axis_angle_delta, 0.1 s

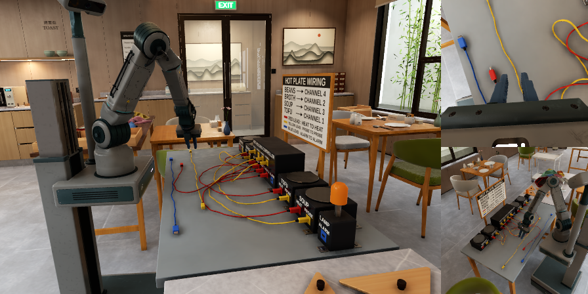R 350 257 113, 9 48 -87, 99 -17 0, 23. Base. Camera 434 -1094 441, 4 97 -24, 100 -5 -3

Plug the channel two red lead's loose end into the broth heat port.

position: -3.6 1.8 -2.1; rotation: 0.05 0.03 1.00 9.5
base: 0.0 0.0 0.0
